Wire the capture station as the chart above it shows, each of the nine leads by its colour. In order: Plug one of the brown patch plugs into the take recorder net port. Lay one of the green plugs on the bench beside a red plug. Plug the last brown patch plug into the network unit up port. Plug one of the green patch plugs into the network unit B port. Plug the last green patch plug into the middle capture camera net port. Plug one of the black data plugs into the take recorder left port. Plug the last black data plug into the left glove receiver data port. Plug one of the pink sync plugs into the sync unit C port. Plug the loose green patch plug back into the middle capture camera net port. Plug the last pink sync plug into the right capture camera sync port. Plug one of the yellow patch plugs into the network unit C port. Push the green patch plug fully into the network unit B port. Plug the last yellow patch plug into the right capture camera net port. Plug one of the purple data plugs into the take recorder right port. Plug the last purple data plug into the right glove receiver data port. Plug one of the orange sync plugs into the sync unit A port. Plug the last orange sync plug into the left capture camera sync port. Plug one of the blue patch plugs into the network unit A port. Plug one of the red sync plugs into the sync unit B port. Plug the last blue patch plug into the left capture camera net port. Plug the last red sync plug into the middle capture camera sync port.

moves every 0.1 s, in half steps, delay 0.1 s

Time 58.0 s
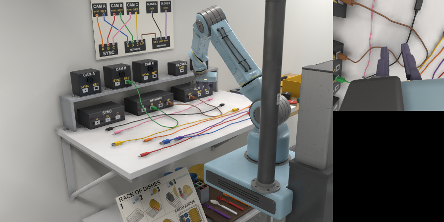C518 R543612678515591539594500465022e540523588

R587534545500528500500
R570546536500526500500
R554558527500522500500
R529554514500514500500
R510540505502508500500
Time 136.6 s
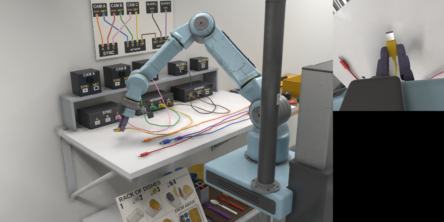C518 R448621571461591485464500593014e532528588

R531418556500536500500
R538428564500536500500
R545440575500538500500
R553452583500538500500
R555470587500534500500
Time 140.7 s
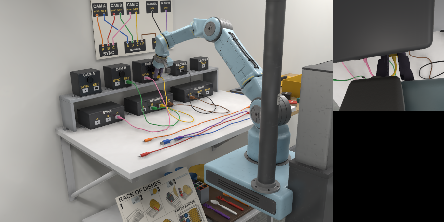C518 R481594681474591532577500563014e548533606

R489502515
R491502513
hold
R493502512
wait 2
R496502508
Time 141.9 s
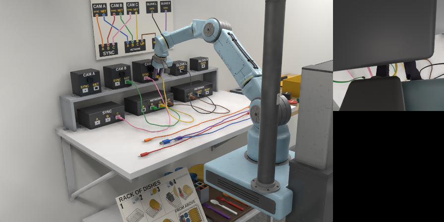C518 R480594682473591533577500564022e548534607

R506482494
R513466483500504500500
R532458462500514500500
R553462445500522498500e537432444
R573464440500528498500
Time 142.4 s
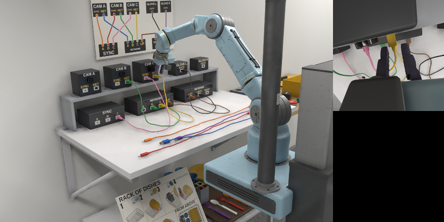C518 R484588678475591534580500560022e551527602

R587472443500532500500
R597484452500534500500
R604492464500534500500
R609502477500534498500
R609508483498532498500
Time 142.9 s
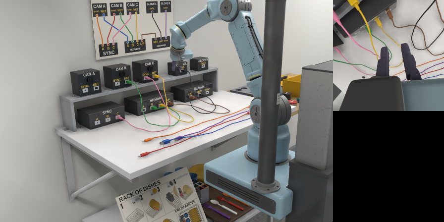C518 R507582664485590540594500534022e563510583

R609512487498530500500
R609512487500530500500
R603510488500530498500
R589508489500526498500
R570508492500520500500
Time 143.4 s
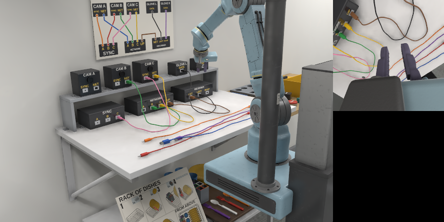C518 R537585660498591542600500505022e571504572

R550506493500514500500
R522502497
R506500500
hold
hold
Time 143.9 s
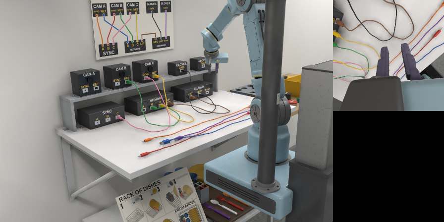C518 R548586658503591542600500494022e574502569

B500497500
B500487500
B501472500
B501458500
B500449501
B500445501
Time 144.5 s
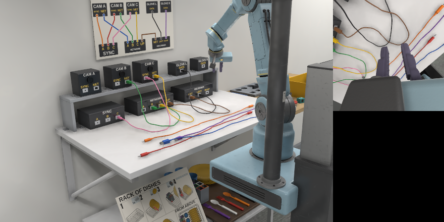C518 R556586665503591542600500494022e582502576

B500444501
B500449500
B500459500
B500471500
B500486500
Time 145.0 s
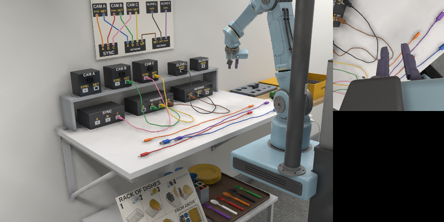C518 R578586683502591542600500494022e604502594

hold
hold
hold
hold
hold
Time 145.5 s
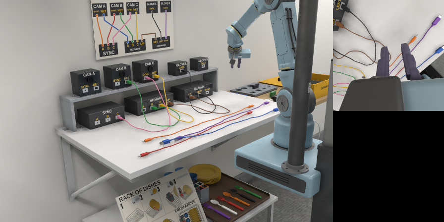C518 R581586685502591542600500494022e607502597

R502502500
R516512501500506500500
R532524504500514500500
R553538509500522500500
R569550510500528500500
R581560509500534500500
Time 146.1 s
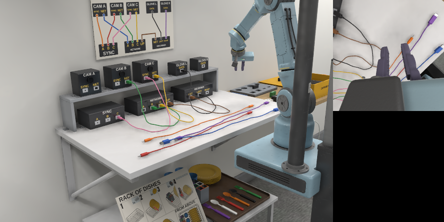C518 R588591686507591542599500485022e607503599

R585564509500536500500
R587564511500536498500
R589564511500536498500
R583566509500536500500
R575566508500536500500
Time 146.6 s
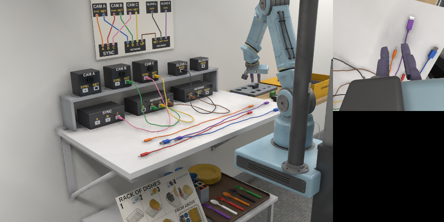C518 R611608689520591537588500453022e605508609

R560570506500534500500
R540568504500530498500
R522558501500522498500
R506540500500514500500
R502522498500508500500
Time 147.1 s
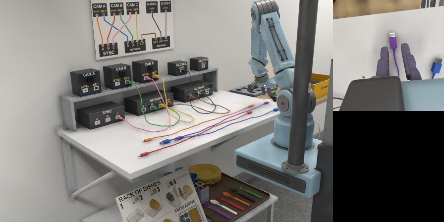C518 R625626690530591530571500430022e600517624

hold
hold
hold
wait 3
R498500500
hold
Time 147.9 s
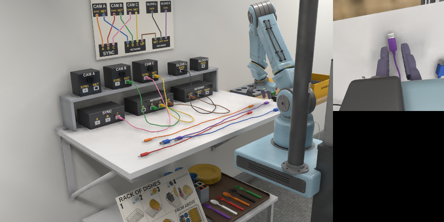C518 R625629690531591529569500427022e598519626

hold
hold
R498512502
R498522502500502500500
R498526502
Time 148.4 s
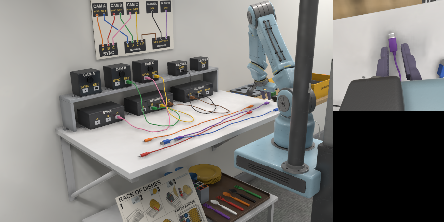C518 R625631690531591529569500427022e597520626

R498524502
R500522502
R500518500
hold
hold
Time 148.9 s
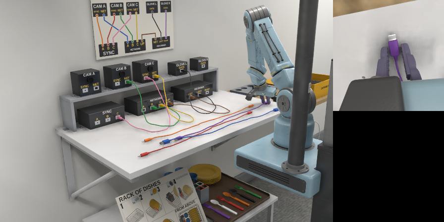C518 R625637691531591528568500427022e595524630

R500500500500500500478
hold
hold
hold
hold
